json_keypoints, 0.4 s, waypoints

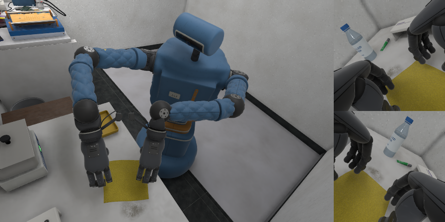R 730 -225 905, -1 10 -99, 90 44 3, 33, tips 17 22 124, 26 71 125, 6 72 125, -15 72 121. L 694 -110 907, 5 -9 -99, -99 -17 -3, 32, tips 17 -23 124, 26 -71 125, 6 -71 125, -15 -71 121. Camera 987 -76 1504, -71 0 -70, -16 97 17
{"right": {"points": [731.8, -237.5, 1024.2, 706.6, -236.5, 904.0, 754.1, -213.4, 905.8], "thumb": [16.9, 21.9, 123.7], "index": [25.7, 71.1, 124.7], "middle": [5.6, 71.7, 124.6], "ring": [-14.8, 71.5, 121.2]}, "left": {"points": [687.8, -98.8, 1026.7, 668.0, -114.1, 906.4, 719.5, -105.4, 908.2], "thumb": [17.0, -22.5, 123.6], "index": [25.7, -71.1, 124.6], "middle": [5.6, -71.4, 124.8], "ring": [-14.8, -71.4, 121.1]}}

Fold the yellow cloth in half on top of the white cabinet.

{"right": {"points": [734.7, -233.5, 1010.9, 708.8, -233.0, 890.8, 756.5, -210.3, 892.2], "thumb": [16.7, 21.4, 123.5], "index": [25.7, 70.3, 124.9], "middle": [5.6, 71.8, 124.6], "ring": [-15.0, 71.4, 121.2]}, "left": {"points": [690.5, -96.4, 1012.6, 670.4, -111.6, 892.3, 722.3, -102.8, 894.1], "thumb": [17.1, -22.8, 123.6], "index": [25.7, -71.3, 124.6], "middle": [5.6, -71.6, 124.8], "ring": [-15.1, -71.3, 121.2]}}
